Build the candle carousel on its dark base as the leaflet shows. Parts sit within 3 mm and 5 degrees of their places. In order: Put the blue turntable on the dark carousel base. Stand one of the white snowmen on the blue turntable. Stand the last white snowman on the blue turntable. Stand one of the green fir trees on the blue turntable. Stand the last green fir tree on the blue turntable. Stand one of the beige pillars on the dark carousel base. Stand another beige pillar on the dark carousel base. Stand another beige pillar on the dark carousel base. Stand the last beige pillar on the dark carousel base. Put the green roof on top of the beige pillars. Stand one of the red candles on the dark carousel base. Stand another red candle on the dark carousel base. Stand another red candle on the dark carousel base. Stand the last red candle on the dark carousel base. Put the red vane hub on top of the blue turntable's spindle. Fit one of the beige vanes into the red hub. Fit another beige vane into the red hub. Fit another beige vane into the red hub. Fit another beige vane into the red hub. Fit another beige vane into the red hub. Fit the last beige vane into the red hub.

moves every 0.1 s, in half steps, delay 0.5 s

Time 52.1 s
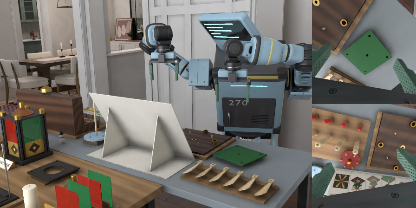C513 R507571661500600500597500474110e490532735 L575584601500600500596500474110e651544605

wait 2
R500502500 L500502500
Re497494501 Le501494498
Re495488502 Le503490499
Re493484501 Le504486497
Re493484501 Le504486497
R498502499e493482501 L500502500e504484497
Re491480500 L500504500e503482499
Re491476500 Le503480499
Re491474500 Le501480498
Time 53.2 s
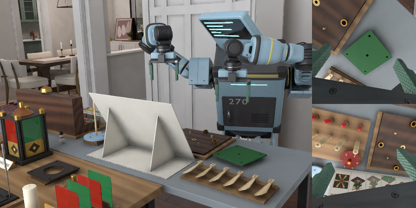C513 R506571662500600500597501474110e490530735 L575584601500600500596500474110e651542605

Re491474500 Le503478499
Re489474499 Le502478501
Re490472497 Le502476501
Re492468498 Le501474503
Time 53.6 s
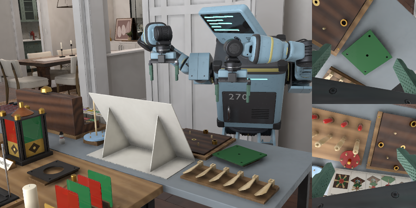C513 R506571661500600501597501474110e488525735 L575584601500600500596500474110e652538604

Re492468498 Le501476503
Re493472496 Le500478504
Re495474497 L500500500e500480504
Re495476497 Le500482504
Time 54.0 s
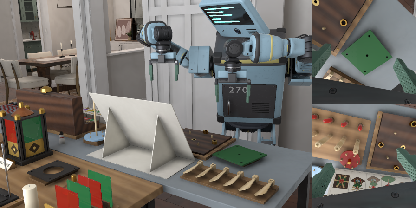C513 R506571662500600501597500474110e485519735 L575584601500600500597500474110e652533604

R500498500e496480498 L502498501e500482504
R500498500e496484498 Le500486504
R500498500e498488499 L499498502
hold
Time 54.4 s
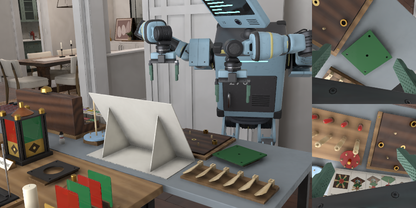C513 R507571662500600501597500474110e484513735 L575584601500600500597500474110e652528605

hold
hold
hold
hold
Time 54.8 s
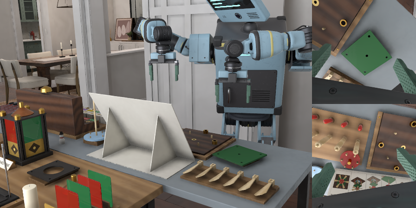C513 R507571662500600501597500474110e483510734 L575584601500600500597500474110e652525606

hold
R501500494502512492500
R502500483502524483500
R502498470502540470500
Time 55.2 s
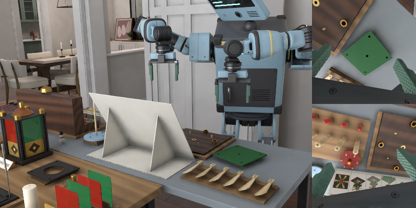C513 R506571662500600501597500474110e483509734 L575584601500600500597500474110e652525606

R500494460503554457500
R495488451507564450500
R488482443509570446500
R479478438510572445500e487524485
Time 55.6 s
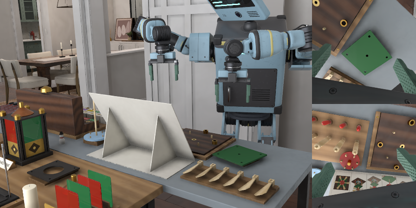C513 R507571661504600501595497468110e483509734 L575584601500600500597500474110e652525606

R469476437511572443500e488526488
R455474438511572441500e487530489
R443474440511570441500
R434476445511570441500
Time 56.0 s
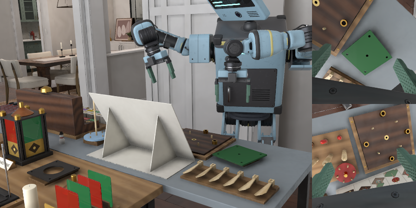C513 R506569651535594497568472432110e480513731 L575584601500600500597500474110e652525606

R435482447511570443500
R459488448506566452500e494544521
R487494449503562462500e499532533
R502500452503562462500e506498532
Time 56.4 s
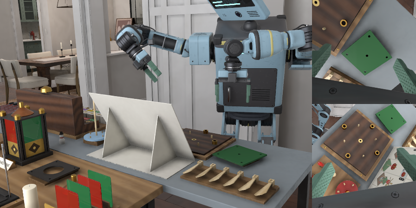C513 R498564638565572476507462408110e478519727 L575584601500600500597500474110e652524606

R497506461505566458500e513472533
R484520474509570455500e515470537
R469534491512574453500
R460550509517574448500
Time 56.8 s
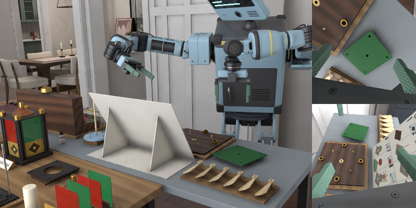C513 R487561626568547444448478418110e476528729 L575584601500600500597500474110e652524606

R466560523519568449500
R477568529520562450500
R493566523519552453500
R510560516517540457500
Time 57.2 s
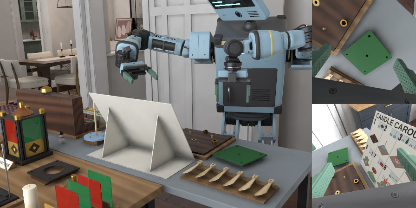C513 R485564619545532417411505454110e478525736 L575584601500600500597500474110e652524606

R519556512515534461500
R516552499518540455500
R506544479521550444500e485540468
R494538463525558436500e478526440 L501500498
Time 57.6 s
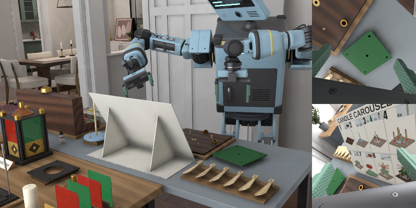C513 R479577623512534407410543504110e480526744 L575584601500600500597500474110e652524606

R479530461527564437500e477528433
R481522466528566440500
R493520474529564441500
R509514482533564443500
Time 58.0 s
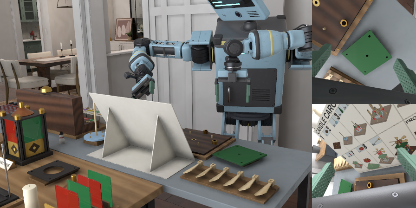C513 R482588624498544410435568535110e479538747 L575584601500600500597500474110e652524606

R527510491537564444500
R544500502542564447500
R558488513548564452500
R569474523552560459500e508498403
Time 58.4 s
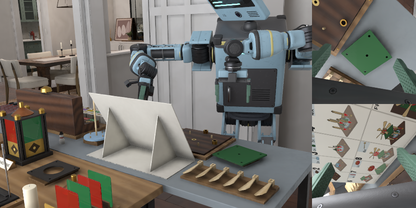C513 R479595616483568429503572569110e474546730 L575584601500600500597500474110e652524606

R574462530552554468500e511488410
R564456532546542478500
R547464528537528489500
R526474520522516495500
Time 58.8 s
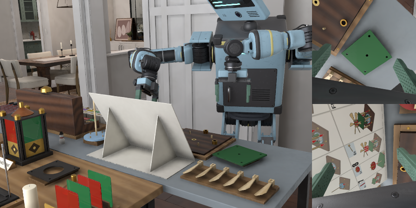C513 R486595615487589457556543571110e473549716 L575584601500600500597500474110e652524606

hold
R501498503
hold
hold
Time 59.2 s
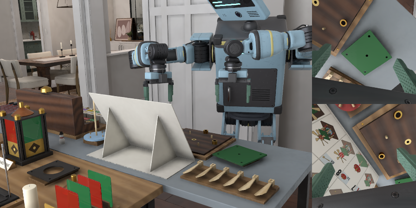C513 R502586621498600496585503552110e476547694 L575584601500600500597500474110e652524606

hold
R486498502500504500460
R468496506500510500460
R439490514500518500460
R411482523500528500460
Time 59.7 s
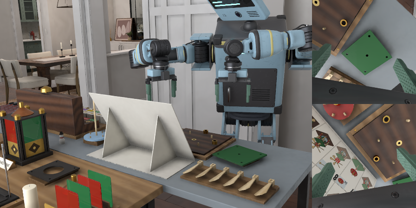C513 R503585623499600500587501550110e476547693 L575584601500600500597500474110e652524606

R388476527500534500460
R376476530500538500500
R370476532500540500500
R369474531500542500500e497484523
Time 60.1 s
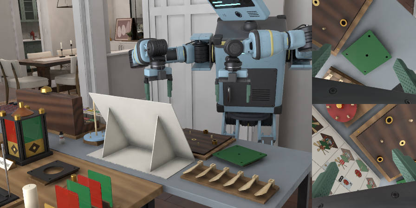C513 R496584624499600500590501543081e475547696 L575584601500600500597500474110e652524606

R369474531500542500500
R371474530499540502500
R378478529501538503500
R386480526501536503500
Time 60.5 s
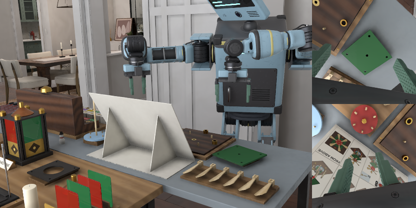C513 R470578631500600501599500516041e474545704 L575584601500600500597500474110e652524606

R404490522501530503500
R425500516499524502500
R454516508499514502500
R479528501501506503500
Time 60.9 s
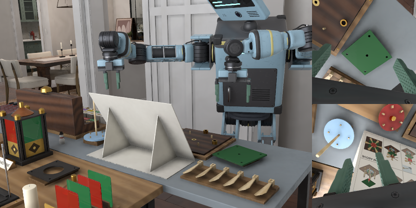C513 R445573637500600501599500489041e474542705 L575584601500600500597500474110e652524606

R495522497
R498508499
hold
hold
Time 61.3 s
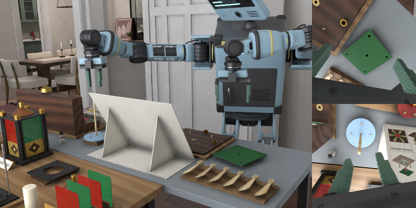C513 R426572642501600500595500468041e475539697 L575584601500600500597500474110e652524606

R501512498
R499526497
R499540497
R499550497
R500556500
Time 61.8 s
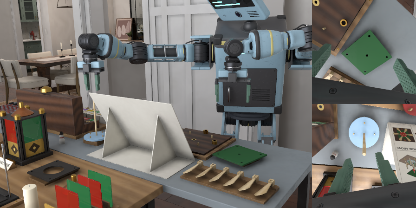C513 R425576642499600501595501467041e475541696 L575584601500600500597500474110e652524606

R500552500e498512513
R500542500
R500530500
R500518500
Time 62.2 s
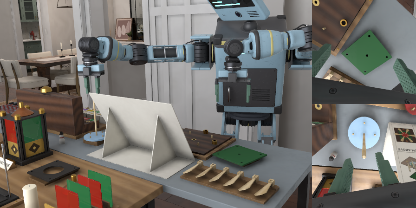C513 R425581641499600501595501467041e475543697 L575584601500600500597500474110e652524606

hold
hold
hold
R500500500500500500460
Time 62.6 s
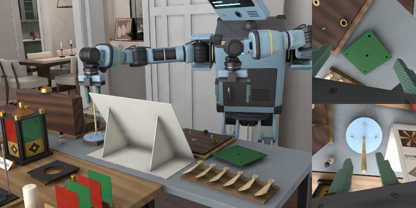C513 R425593641499600501595501467041e475547699 L575584601500600500597500474110e652524606

hold
hold
hold
hold
hold
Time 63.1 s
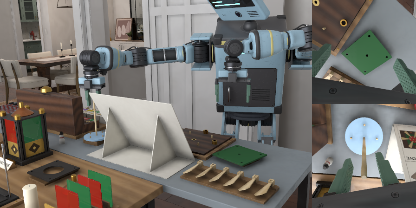C513 R425594641499600501595501468041e475547699 L575584601500600500597500474110e652524606

R500492500
R500478500
R501456498
R503434499
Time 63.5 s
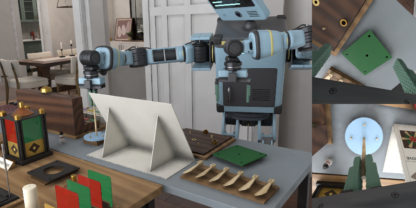C513 R425594641499600501595501468007e475547699 L575584601500600500597500474110e652524606

R502416501
R502400501
R514396498
R541406494500502500500
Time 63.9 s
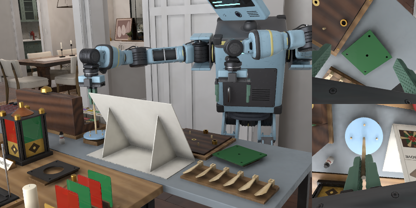C513 R425589641499600501595501467007e475545699 L575584601500600500597500474110e652524606

R571430488e496482525
R595460485500502500500e492490543
R613482484e491498545
R625496482e494504535
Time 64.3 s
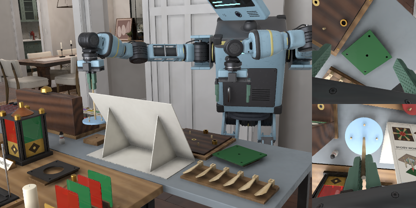C513 R425571641500600501595501467007e476540696 L575584601500600500597500474110e652524606

R632502481499502497500e496504522
R637502481
R637502481501502498500
R636506478501502498500
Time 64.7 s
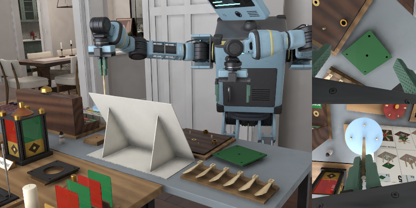C513 R445558638498600501594502466007e475535702 L575584601500600500597500474110e652524606

R636512478
R635524480501502498500e507498463
R632538481e510498458
R626552480501502498500
